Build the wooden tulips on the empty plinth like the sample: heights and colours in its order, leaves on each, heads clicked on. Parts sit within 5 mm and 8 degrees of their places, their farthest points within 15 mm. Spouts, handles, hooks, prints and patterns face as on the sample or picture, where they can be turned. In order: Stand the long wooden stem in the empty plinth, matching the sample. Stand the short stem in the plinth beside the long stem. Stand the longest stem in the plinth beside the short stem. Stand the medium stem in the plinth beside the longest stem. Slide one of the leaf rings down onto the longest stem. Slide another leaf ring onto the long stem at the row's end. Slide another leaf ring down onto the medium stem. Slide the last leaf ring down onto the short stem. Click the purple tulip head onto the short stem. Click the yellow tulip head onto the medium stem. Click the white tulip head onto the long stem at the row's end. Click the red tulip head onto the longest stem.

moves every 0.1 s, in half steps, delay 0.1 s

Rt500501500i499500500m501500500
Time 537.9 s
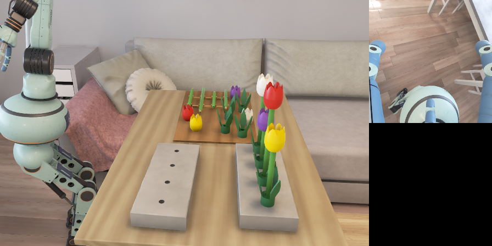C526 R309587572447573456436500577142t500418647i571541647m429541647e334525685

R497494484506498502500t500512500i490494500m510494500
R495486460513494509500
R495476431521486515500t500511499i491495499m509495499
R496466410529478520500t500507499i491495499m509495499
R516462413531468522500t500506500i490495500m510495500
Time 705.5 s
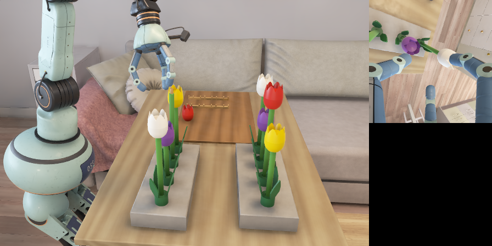C526 R480571463516589457470462412067t500458647i536521647m464521646e400518539

R505514605506472502500
R505520607506472502500
R507524605506470502500
R507526601506470500500
R507528603506470500500
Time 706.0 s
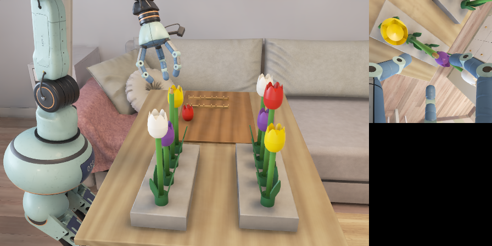C526 R481576491524590465495465406067t500458647i536521647m464521646e387516546

R507530603504472500500
R507534601504470500500
R507536603504470500500
R507538599502470498500
R509540599502470498500
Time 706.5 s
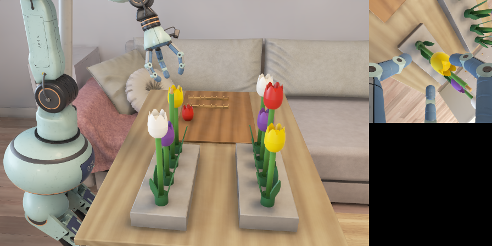C526 R483584519532591474521467408067t500458647i536521647m464521646e378516545

R507542599502470498500
R509544599502470498500
R509546597502470496500
R509548597502470496500
R509550597500470496500
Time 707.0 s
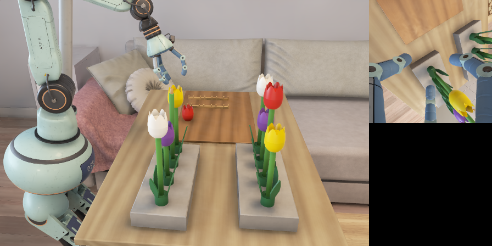C526 R485596545540590485544466417067t500458647i536521647m464521646e377516540

R512554595500470496500
R512558591500472494500
R512560587500474494500
R514564583500476496500
R517570577498480496500
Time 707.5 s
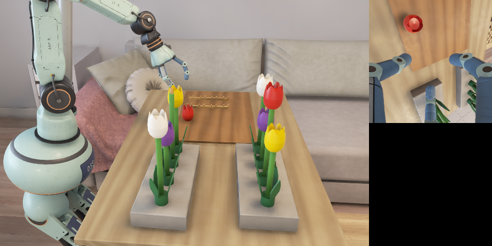C526 R488611571547588495562463431067t500458647i536521647m464521646e387516540

R518572563500486496500
R517570547
R514556525500496498500
R511540511500498500500
R506522502
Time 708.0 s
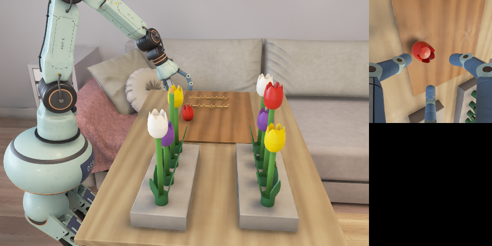C526 R492628584549587498567460438067t500458647i536521647m464521646e403519547

R502508500
hold
hold
R504514498
R510532497
R516550497
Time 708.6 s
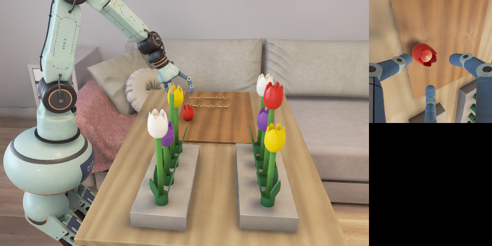C526 R493631584549587498567461437067t500458647i536521647m464521646e407520549

R520560499
R516556499
R512544499
R508530499
R506520500
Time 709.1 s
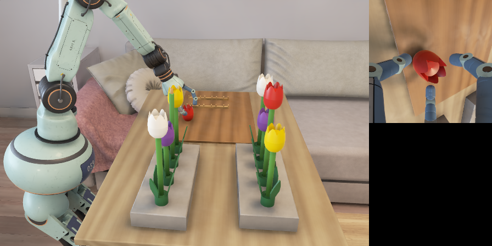C526 R498645583549587498568461437067t500458647i536521647m464521646e419525555

R504510500
hold
hold
Rt500506500i495497500m504498501
hold
Rm504498500
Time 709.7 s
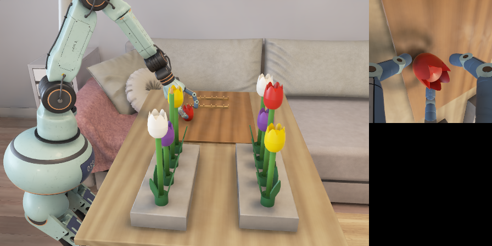C526 R498647583549587498568461437065t500459647i535521647m465521646e420526555

Rt500506500i495497500m505497500
Rt500506500i495497500m505497500
Rt500506500i495497500
Rt500506500i495497500m505497500
Rt500502499i498499499m502499499
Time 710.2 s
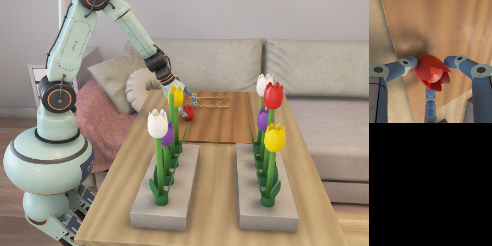C526 R498647583549587498568461437048t500469647i528516647m472517647e420526555

Rt500514495i483490493m517490493
Rt500526488i468481481m532481482
R500498500t500534481i460476471m541476471
R500490500t500533482i461478473m540477472
R500476500
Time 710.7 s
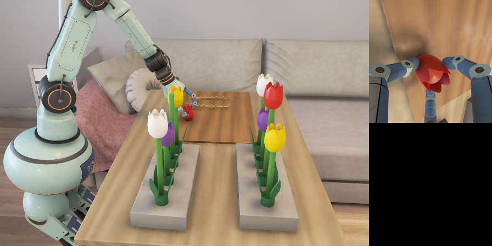C526 R498647583549587498567461437042t500472646i526514645m473516646e420526555

R500446498t500531483
R498418494i461479474
R497418490
R499438490
R500468494500500500500
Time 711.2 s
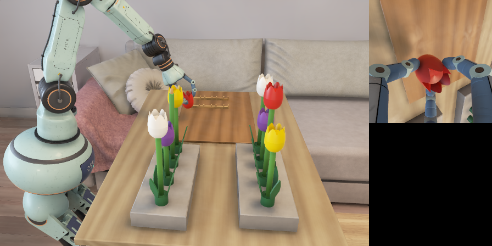C526 R498630582549587499568461437042t500473645i525514645m473516646e410521550

R502488498
hold
hold
R498482494
R497460482500502500500
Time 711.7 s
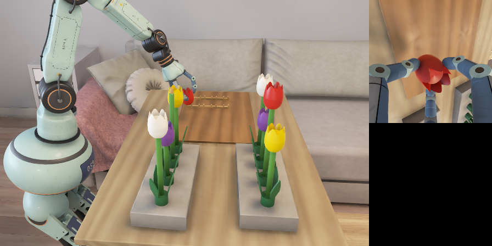C526 R498627581549587499568461437042t500473645i525514645m473516646e407520549

R495442460500506500500
R492434439500508502500i461480474
R491432427500510502500
R491434421500514502500
R490434417500516502500
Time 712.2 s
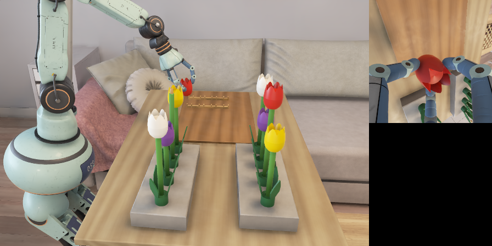C526 R496610567548588496563462433042t500473645i525515645m473516646e395517543

R490438415500516504500
R490438411498516504500
R490438411498518502500
R490440411498518502500
R490442409498518502500t500530484i461480474m540476471
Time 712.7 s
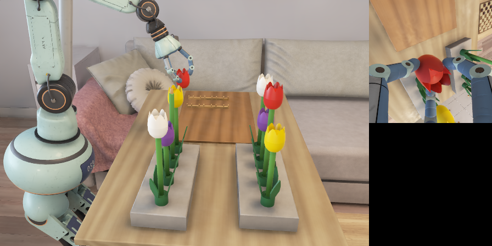C526 R493592541544589488553464423042t500473645i525515645m473516646e381516542

R490442409498516502500
R490442409498516502500
R488444409498518502500
R488446409498518502500
R490446407498518502500
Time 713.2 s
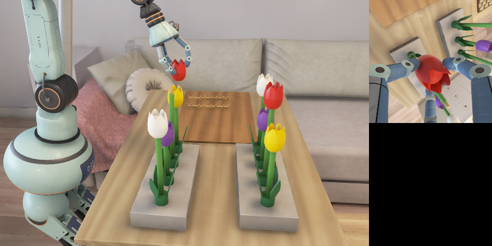C526 R490578518541589482542464417042t500473645i525515645m473516646e379516545

R490448407498516502500
R490450405498516502500
R488454405498514500500
R490466413498510500500
R491478421496506500500
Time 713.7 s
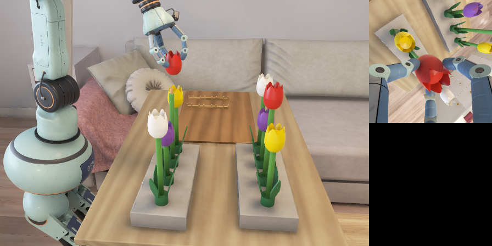C526 R487564493538590477531464412042t500473645i525515645m473516646e386516547

R494502447
R496518474498502500500i460481474
R499516492
Rm541477470
hold
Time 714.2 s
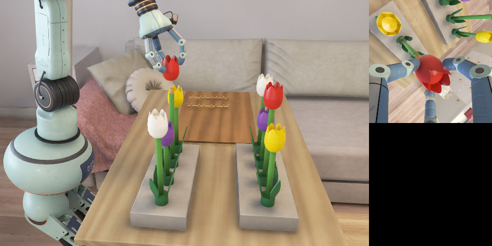C526 R486566483537589475529463412042t500473645i525516645m473516646e390516546

hold
R500512502498498502500
R502526504496496504500
R502530504
R500528502
R498522502
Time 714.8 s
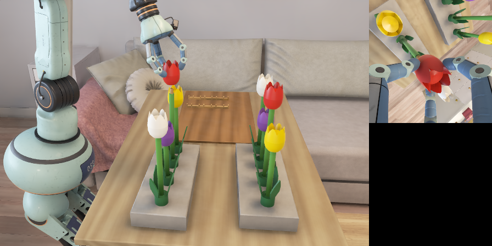C526 R486571484536589473531462413042t500473645i525516645m473516646e390516546

R500516500
R500514500
R500514498
R496514494
R493516489
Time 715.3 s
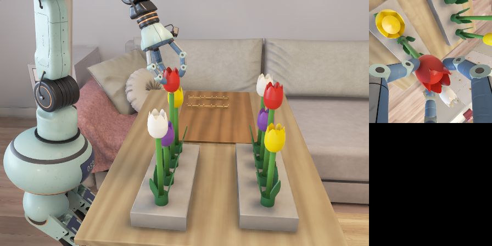C526 R486575484536589473531462413042t500473645i525516645m473516646e390516546

R493516489
R497512492t500529485i461481475m541478471
R498508496
hold
R500508500
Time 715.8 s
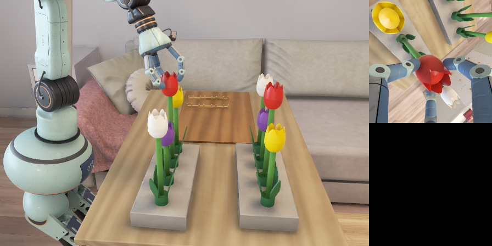C526 R485577482536589473531461413042t500473645i525516645m473517646e390516546

hold
hold
R502510500
R502514500
hold
R500516498
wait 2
Rt499527487m541476470
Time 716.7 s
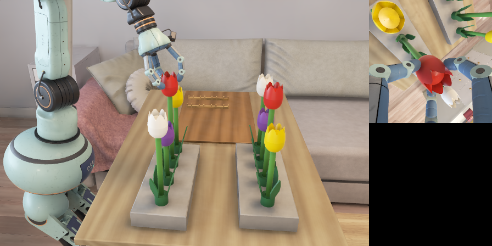C526 R485577482537589473531461413042t500475645i525517645m473518646e390516546

hold
R502514500
R502508500
R502502498t500520491i468484483m533481480
R502500498t500507498i488494497m513493496
Rt500500499i501501500m500501500
Rt500498499i503502500m498502500
Rt500496500i504502500m497503500
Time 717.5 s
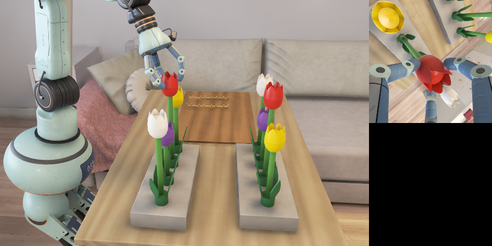C526 R485577482536589473531462413045t500473645i526517646m472518647e390516546

Rt500490501i507503500m494502500
Rt500490502m494501500
Ri504501500m497500500
Rm499499500
Ri500499500
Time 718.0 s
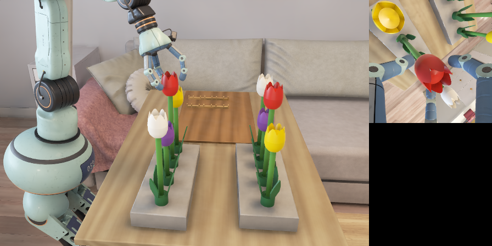C526 R485577482536589473531462413062t500462646i534521646m466521647e390516546

R500496500t500493500i505502501m495502500
R498490502t500488500i510505501m491505500
R496484504m491505500
R494474506i506503500
R492464505
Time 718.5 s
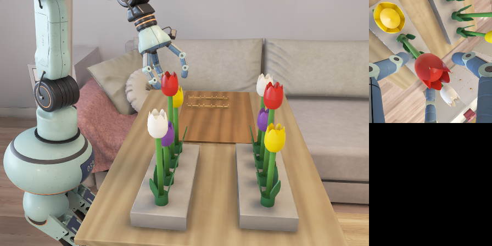C526 R484575482536589473531462413079t500452647i541524647m459524647e389516547

R492448505
R492434505
R496434504
R502442500
R504458496
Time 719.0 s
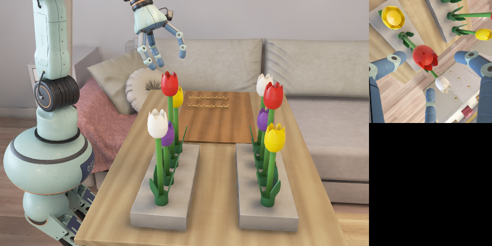C526 R482561483536589473531462413084t500450647i543525647m457525647e388516548

R504472496
R502486498
hold
hold
hold
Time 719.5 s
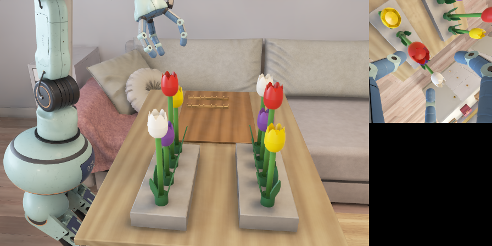C526 R483554483536589473531462413084t500450647i543525647m457525647e390516546

hold
R500498500
hold
hold
hold
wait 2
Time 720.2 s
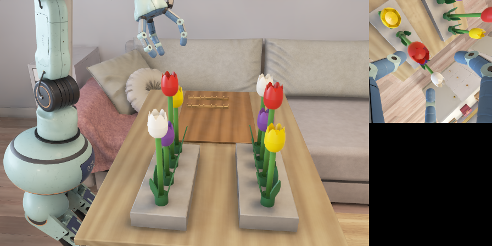C526 R483554483536589473531462413084t500450647i543525647m457525647e390516546

hold
hold
hold
hold
hold
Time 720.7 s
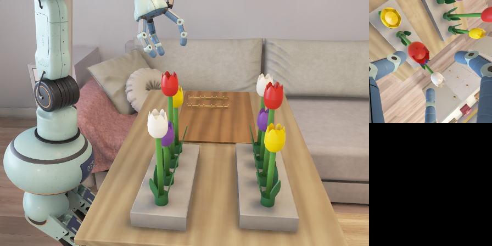C526 R483554483536589473531462413084t500450647i543525647m457525647e390516546

done
